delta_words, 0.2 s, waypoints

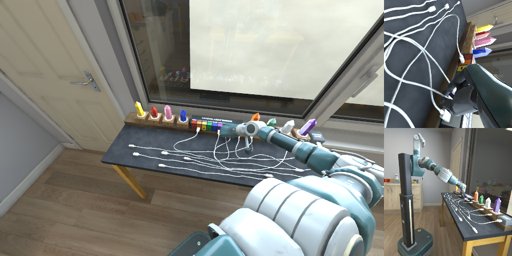R 193 636 508, 8 87 49, -99 0 16, 0, tips 16 36 124, 17 52 125, 6 43 70, -10 40 62, -21 39 56. Base. Head -35 48. Camera 695, 0 74 67, 100 0 0

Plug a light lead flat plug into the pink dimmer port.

R right 2 up 2 away 8 tipaway 1 open 1t500506498i500498499m500500497r500500498l501500498 B500500500
